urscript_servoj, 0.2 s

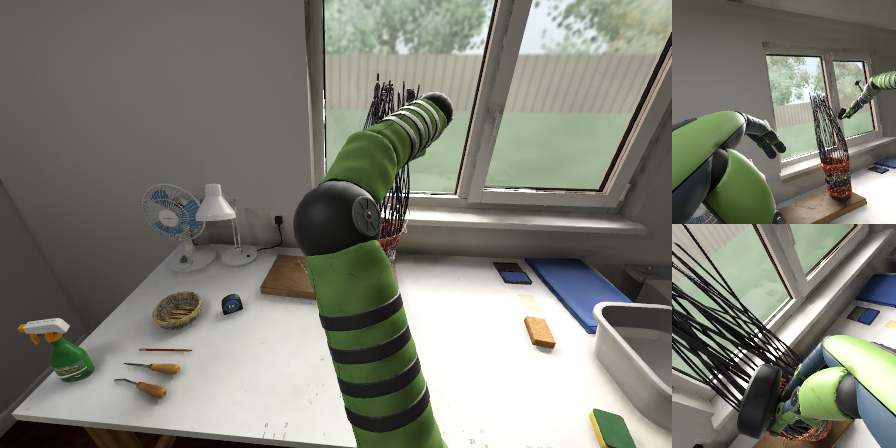R joints -32 38 -118 78 63 58 40, 575 -685 589, 80 12 -59, -10 -94 -32, 0, tips 15 38 147, 15 55 143, 7 38 69. L joints 15 31 21 64 50 78 -66, 667 149 559, -15 -72 -68, -42 67 -61, 118, tips 15 27 141, 23 -110 144, 6 -110 144. Torso joints 580. Head -40 29. Camera 44 -60 840, 67 -56 -49, -64 -77 0
servoj([-0.5563, 0.6685, -2.0535, 1.3631, 1.0936, 1.0196, 0.7009]) # right
rq_move(255) # right
set_thumb([0.015, 0.038, 0.147]) # right
set_index([0.015, 0.055, 0.143]) # right
set_middle([0.007, 0.038, 0.069]) # right
servoj([0.2663, 0.5372, 0.3598, 1.1136, 0.8673, 1.3569, -1.1440]) # left
rq_move(0) # left
set_thumb([0.015, 0.027, 0.141]) # left
set_index([0.023, -0.110, 0.144]) # left
set_middle([0.006, -0.110, 0.144]) # left
set_torso([0.580])
set_head([-0.6997, 0.5057])

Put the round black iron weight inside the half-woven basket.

servoj([-0.4203, 0.6426, -1.9623, 1.2169, 1.0881, 1.0534, 0.7643]) # right
set_thumb([0.012, 0.062, 0.141]) # right
set_index([0.020, 0.022, 0.124]) # right
set_middle([0.007, 0.037, 0.068]) # right
servoj([0.2667, 0.5368, 0.3598, 1.1145, 0.8674, 1.3574, -1.1445]) # left
